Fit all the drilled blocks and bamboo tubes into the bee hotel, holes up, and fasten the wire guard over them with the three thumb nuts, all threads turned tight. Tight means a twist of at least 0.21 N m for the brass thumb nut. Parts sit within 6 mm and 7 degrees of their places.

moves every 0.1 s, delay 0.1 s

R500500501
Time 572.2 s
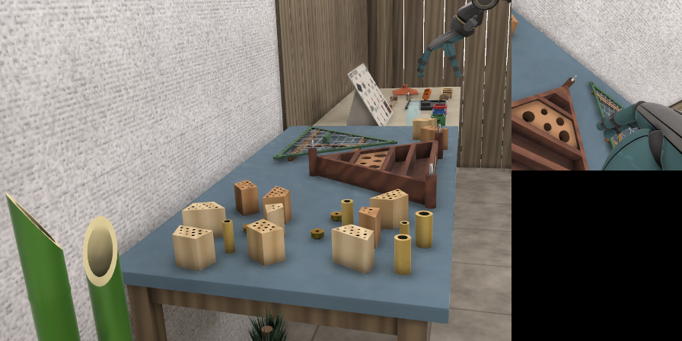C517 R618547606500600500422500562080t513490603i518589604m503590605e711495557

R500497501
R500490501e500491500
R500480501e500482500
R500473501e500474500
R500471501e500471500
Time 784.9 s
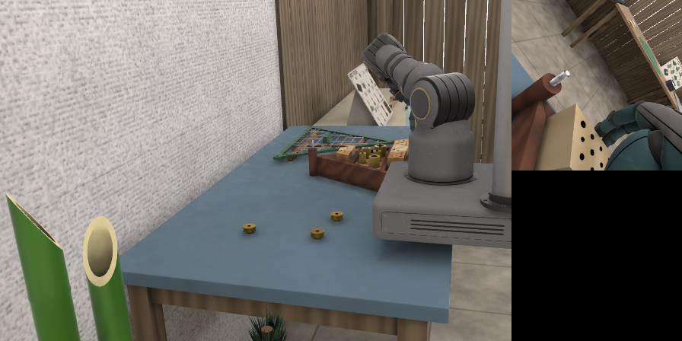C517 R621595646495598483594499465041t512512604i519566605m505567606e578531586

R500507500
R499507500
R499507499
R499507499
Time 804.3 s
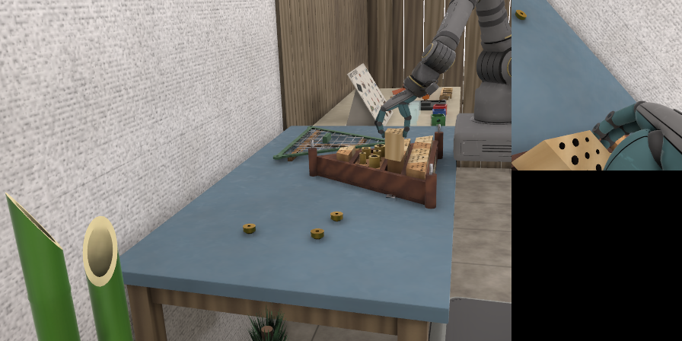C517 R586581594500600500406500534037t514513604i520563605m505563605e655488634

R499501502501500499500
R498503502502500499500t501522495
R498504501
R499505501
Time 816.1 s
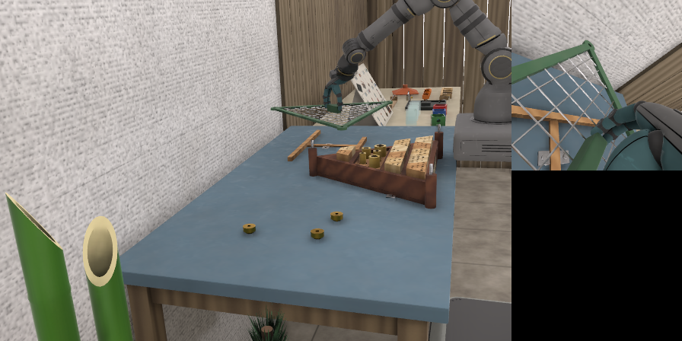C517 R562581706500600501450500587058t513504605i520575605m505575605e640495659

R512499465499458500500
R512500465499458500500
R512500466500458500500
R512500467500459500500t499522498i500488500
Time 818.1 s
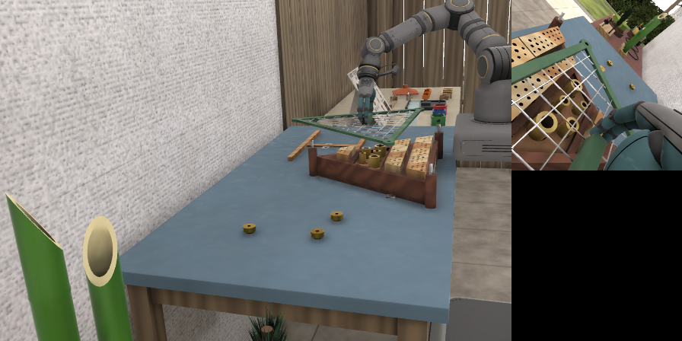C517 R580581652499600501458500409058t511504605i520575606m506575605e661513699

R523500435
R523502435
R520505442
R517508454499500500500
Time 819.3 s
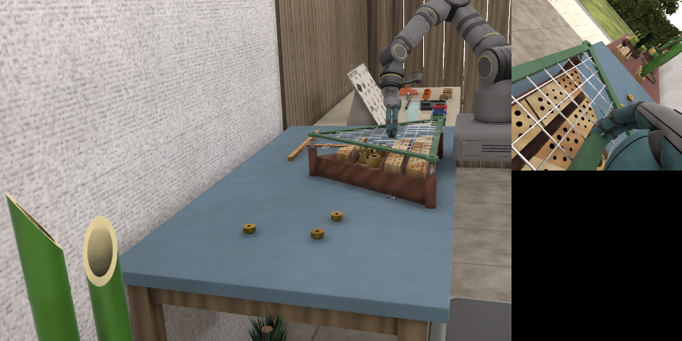C517 R592584620500600500466500406058t513504605i520575606m505575605e654505690

R497504501
R498502500t500522498m500489499
hold
hold
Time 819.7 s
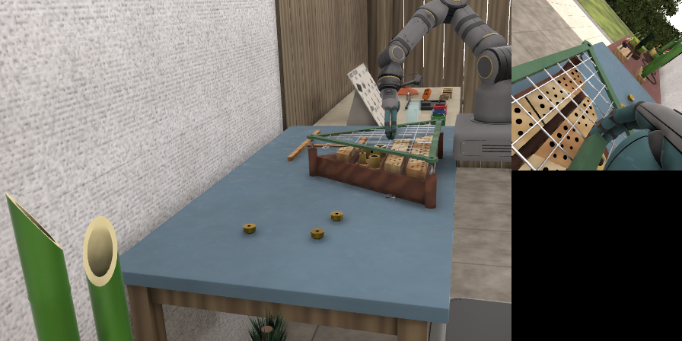C517 R591585620501600500467500406058t513504605i520575606m505575605e652506690

hold
hold
R500500501
R500501501
R500503501500501501500
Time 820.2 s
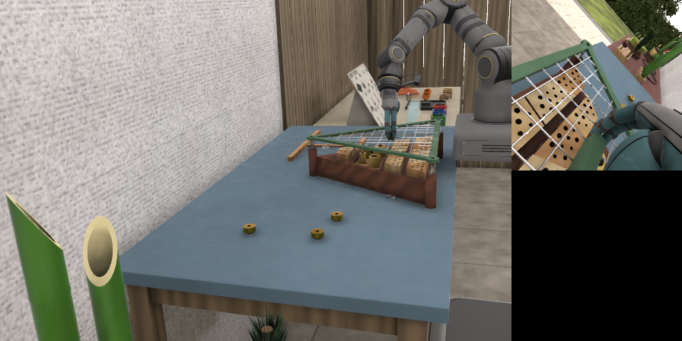C517 R591586620501600500467500406058t512504605i520575606m506575605e652506690

R500505501
R500506500
R500507500500500500500
R501507500
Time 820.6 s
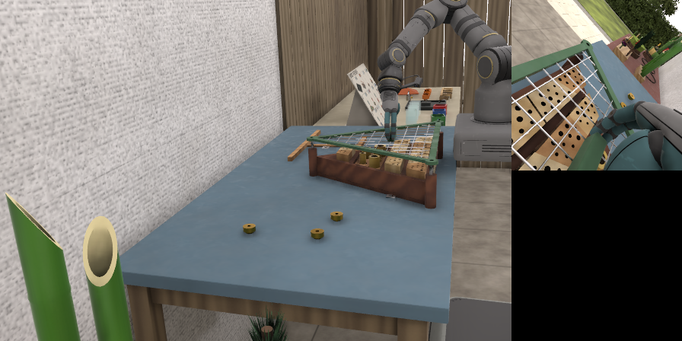C517 R591587620500600500466500406058t512504605i520575606m506575605e652506690

R500507501
R500507501
R500507501
R500507501
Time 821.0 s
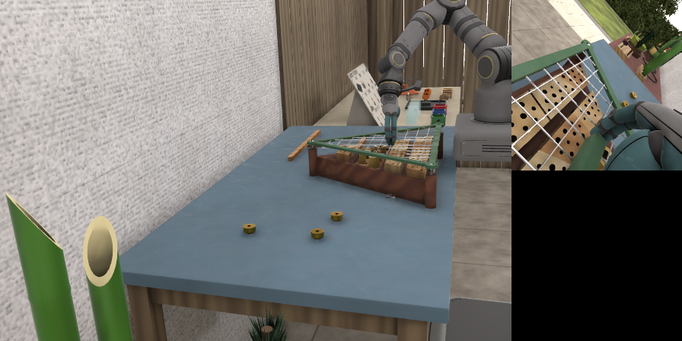C517 R591590620500600500466500406058t512504605i520575606m506575605e650507690

R500507500
R500507500
R500507500
R500507501
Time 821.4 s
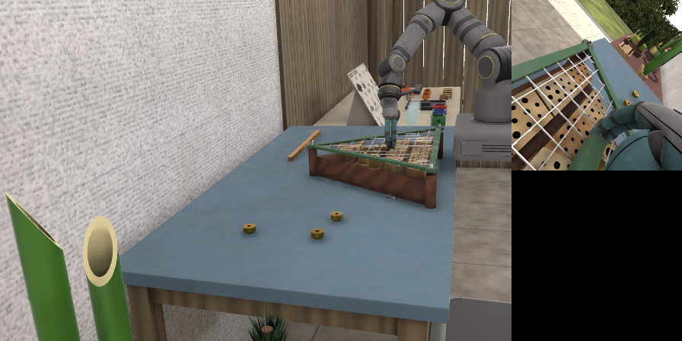C517 R591592620500600500466500406058t512504605i520575606m506575605e649508690

R500506501
R500504501
R500499501
hold
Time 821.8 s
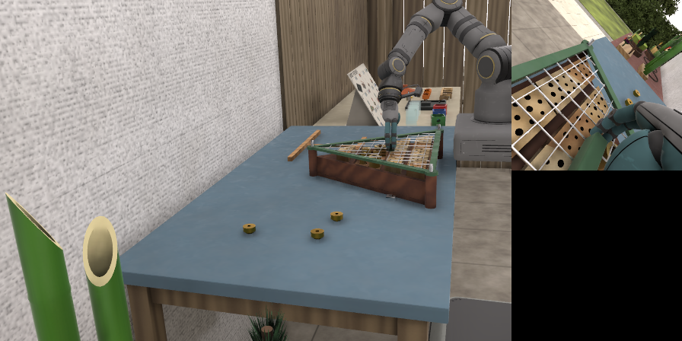C517 R591594620500600500466500406058t512504605i520575606m506575605e648508690

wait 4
Rt501517499i499491500m500491499
R500499501t500506500i500497500m500497500
R500498501t500499500i500501500m500501500
R500496500t500499500i500502500
R500487499t500499500i500502500m500502500
R497479496500501500500t500498500i500502500m500502500
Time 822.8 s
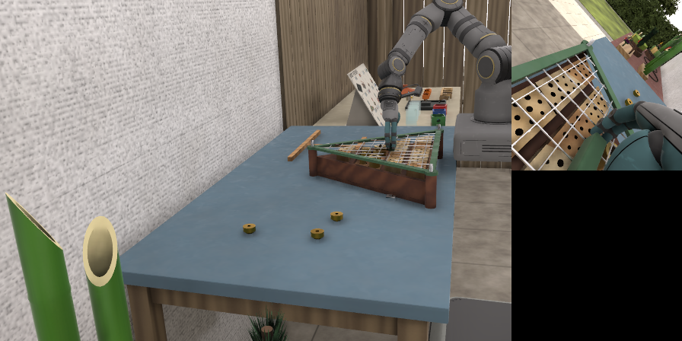C517 R591593620500600500466500406062t512502605i520577605m506576605e649508690

R486476481500505500500t500495500i500505500m500506500
R474478463500509500500t500495500
R464486447500512500500
R458492437500514500500
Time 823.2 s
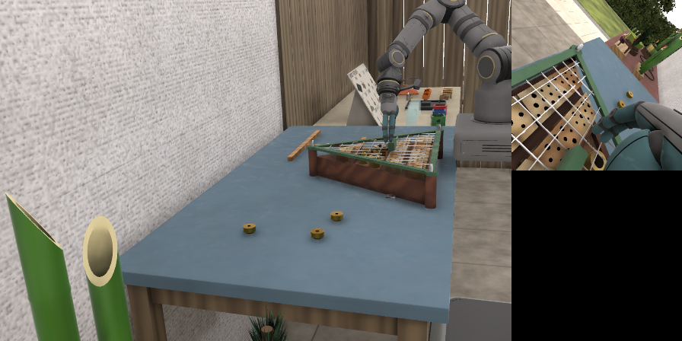C517 R587587614501600500461500408072t512497604i520582605m506582605e645503682

R455496433500515501500
R454497432500516501500
R454498431500516501500
R454499431500516501500
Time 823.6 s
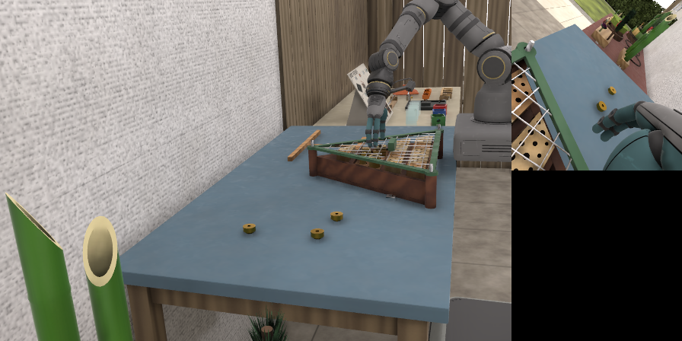C517 R575586596501600500449501414074t512496604i520582605m506582605e635501667

R454500431499515502500
R454503432500515502500
R454506432500515502500
R454511433500516501500t501503500i500498500m500497500
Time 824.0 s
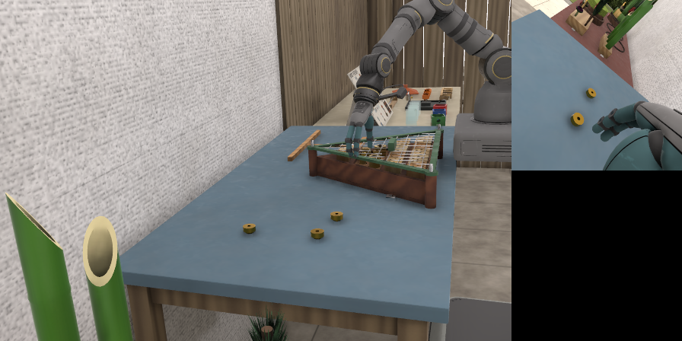C517 R560586575501600500436501423074t512496604i520582605m506583605e626505646

R456519435500516501500t501508500i500492500m500492500
R459530441500515501500t500512500i500489500m500488500
R470546456500512502500t500511500i500489500m500488500
R482559473500508502500t500504500i500499500m500497500
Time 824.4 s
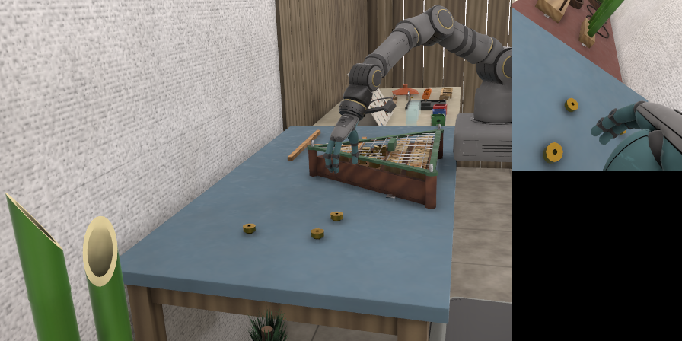C517 R547590555502600500424501435060t513503605i520575606m506576605e620520625

R492559488500505502500t500506500i500497500m500497500
R497550496t500501500m500498500
R499532500t500504500i500496500m500495500
Rt500501500i500499500m500499500
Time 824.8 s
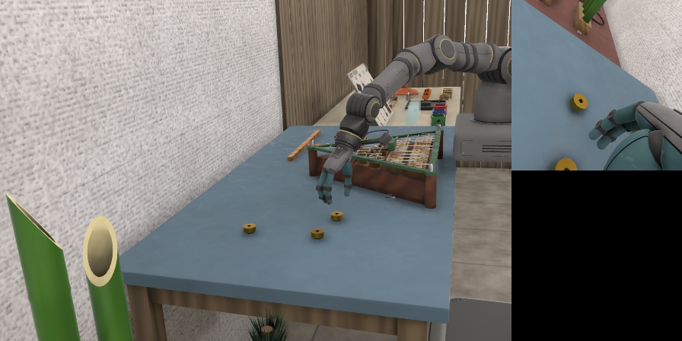C517 R542607548500600500420500440047t513510605i520570606m506570605e618536615

R500507501t500511499i500495500m499495499
Rt500501500i500498500m500499500
Rt500505499i500496499m500496499
Rt500497500i500500499m500501500
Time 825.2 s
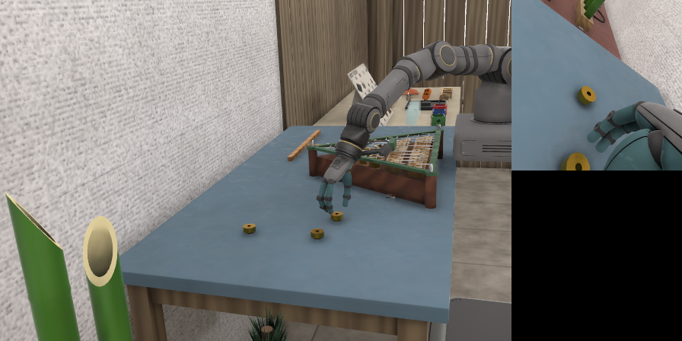C517 R542611548500600500419500441037t513516604i520566606m505565605e618539614

hold
Ri500501500
R500499502
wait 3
R500505502
R500510502
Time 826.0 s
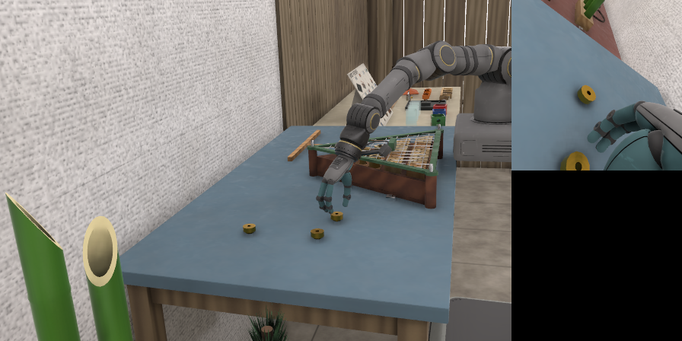C517 R542611548500600500419500441040t513513604i520566605m505566605e618539614

R500515502
R500516501
R500512501
hold
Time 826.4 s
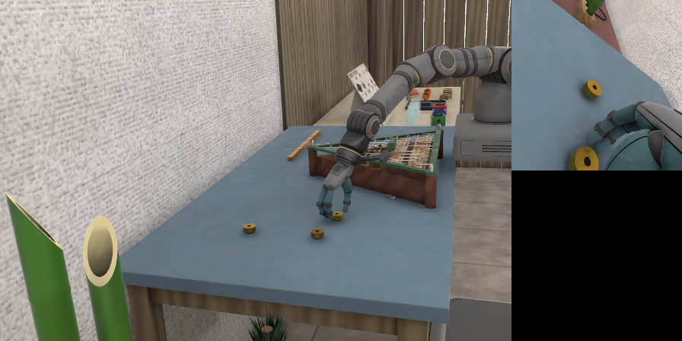C517 R542615548500600500419500441040t513513604i520566605m505566605e618541614

hold
hold
hold
Rt500505500i500495500m500496500
hold
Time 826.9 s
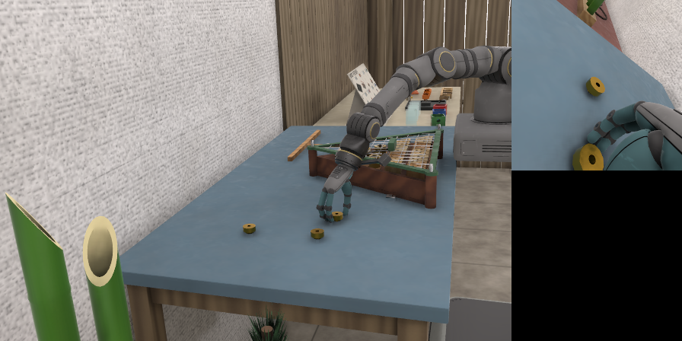C517 R542617548500600500419500441040t513513604i520566605m505566605e618543614

Rt500505500m500495500
R500499501t500504500i500496500m500496500
Rt500504500i500496500m500496500
Rt500504500m500496500
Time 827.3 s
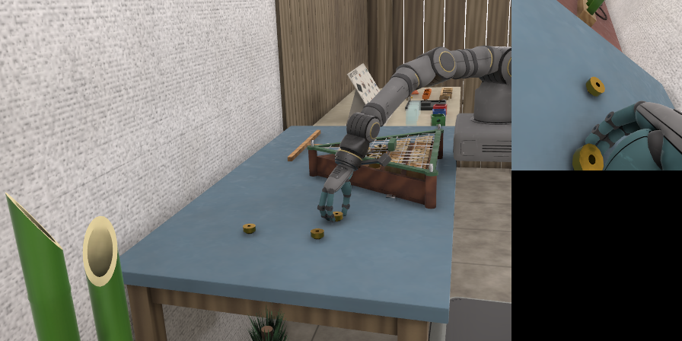C517 R542617548500600500419500441029t513518604i520560605m505561605e618543614

Rt500504500i500496500m500496500
Rt500504500i500499500m500496500
Rt500503499m500499500
Rt501511497i499496499m500496498
Rt501518494i499492498m500493497
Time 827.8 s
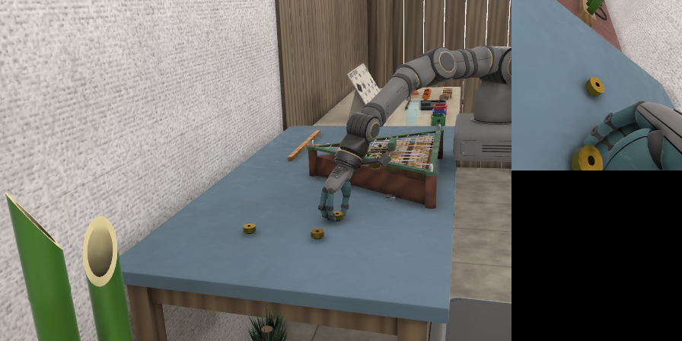C517 R542617548500600500419500441024t513521605i520558605m505557605e618543614

Rt501519494i499491498m500491497
R502494501500497499500i499490498m500491497
R506485502500493499500t502518495m500490497
R517475505500482499500i498490497
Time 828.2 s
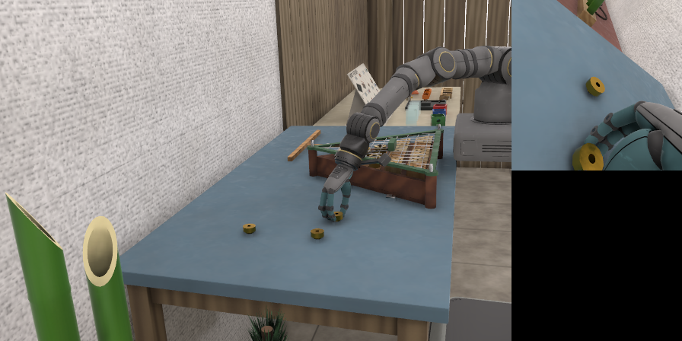C517 R542617548500600500420500440021t513523604i520557605m505557605e618543614

R535469508500467500500
R551465510500453500500e486464557
R562463511500444500500
R567460511499439500500
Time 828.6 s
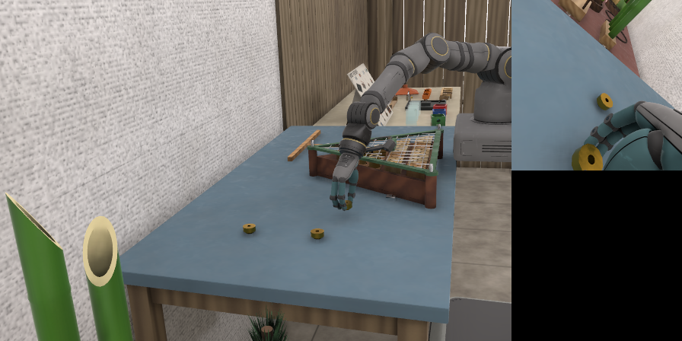C517 R549610550501600501438501422021t513522604i520557605m506556605e615533623

R568459512498437500500
R569460512498437500500
R569462513499437499500
R569463513499437499500
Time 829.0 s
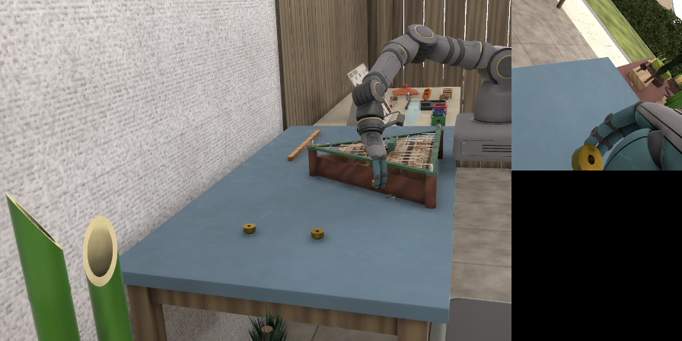C517 R570598553500600501497501400021t513522604i520557605m506556605e612529640

R569465513500438499500
R562472513499445499500
R552483511500457499500
R537492508500471498500
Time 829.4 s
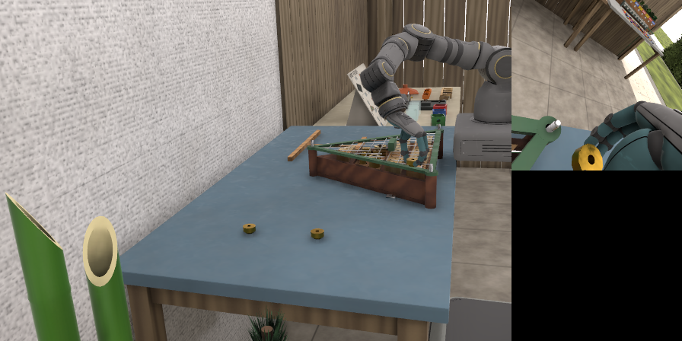C517 R592587557499600500562501422021t513522604i520557605m506556605e613528643

R522497505
hold
hold
hold
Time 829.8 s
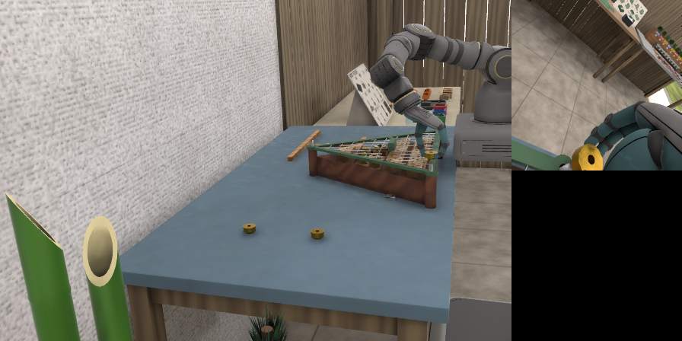C517 R599586559500600500575500434021t513522604i520557605m506556605e613528643

hold
hold
R500501501
R500502501499500501500
R500504501
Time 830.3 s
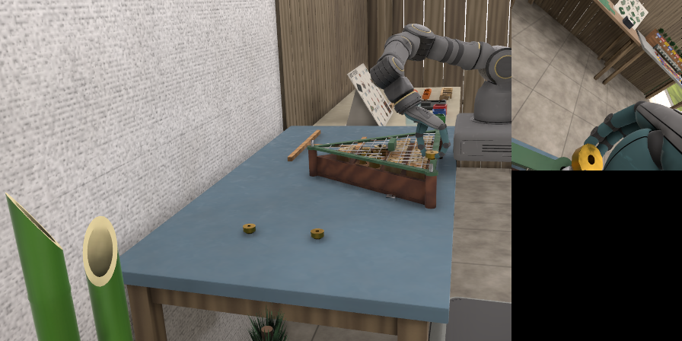C517 R600586559501600500576500435021t513522604i520557605m506556605e612528642

R500506502
R500507502
R500507501
R500507501500500501500
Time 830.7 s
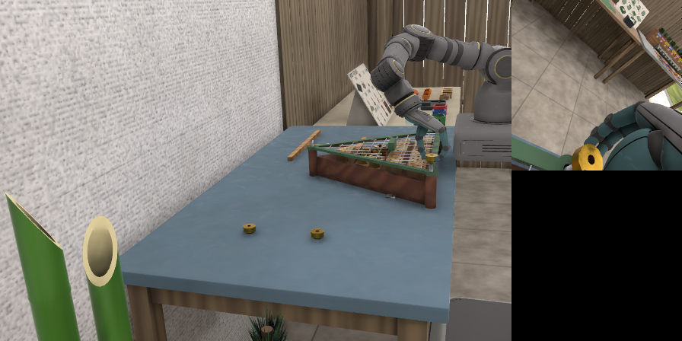C517 R600588559500600500576500435021t513522604i520557605m506556605e612529643

R500507501
R500507501
R500507501
R500507501
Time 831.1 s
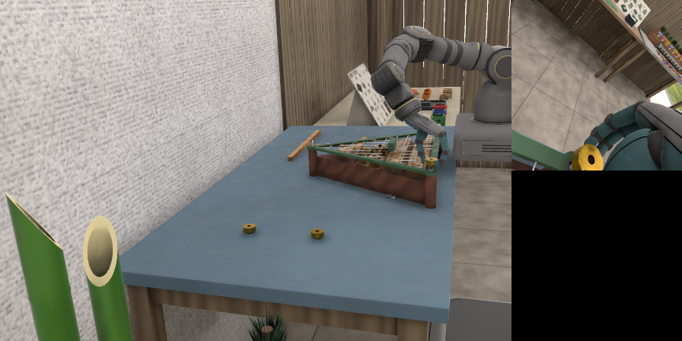C517 R599591559499600500576500435021t513522604i520557605m506556605e612530643

R500507501e498507501
R500506501
hold
R500499501
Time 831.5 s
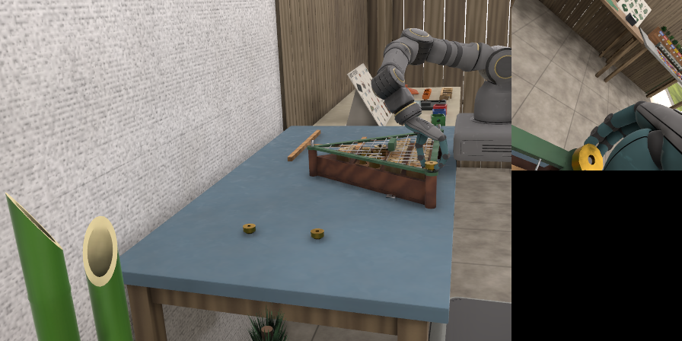C517 R600593559499600500576500435021t513522604i520557605m506556605e612531643

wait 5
Rt503519494i499492498m499492497
Rt501509498i500496499m499496499
Rt500499500i499500500m501500500
Ri500501500m501501500
Rt500498500i500502500m501502500
Rt500498500i500502500m500502500
Rt500497500i500503500m500503500
Rt500494500i500506500m500507500
